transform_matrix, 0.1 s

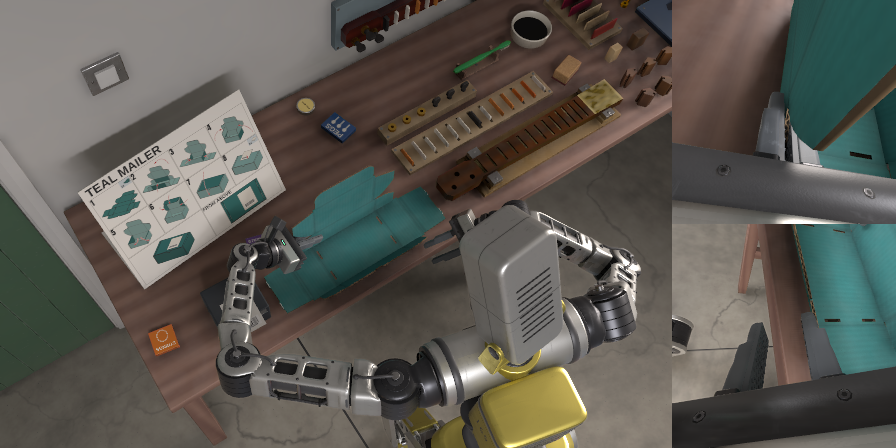R 361 -14 61, 13 82 -56, 85 20 48, 30. L 494 231 44, 20 -87 -44, -97 -23 1, 2. Base. Camera -226 448 1638, 42 -15 -90, -33 -94 1
right matrix: -0.508 0.852 0.127 0.361 0.539 0.199 0.819 -0.014 0.672 0.485 -0.560 0.061; gripper: 0.030
left matrix: 0.107 -0.973 0.204 0.494 -0.427 -0.230 -0.874 0.231 0.898 0.006 -0.440 0.044; gripper: 0.002
base: 0.000 0.000 0.000

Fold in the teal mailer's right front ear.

right matrix: -0.508 0.852 0.127 0.374 0.539 0.200 0.819 -0.016 0.672 0.484 -0.560 0.025
left matrix: 0.103 -0.973 0.207 0.495 -0.427 -0.231 -0.874 0.231 0.898 0.002 -0.439 0.044; gripper: 0.000
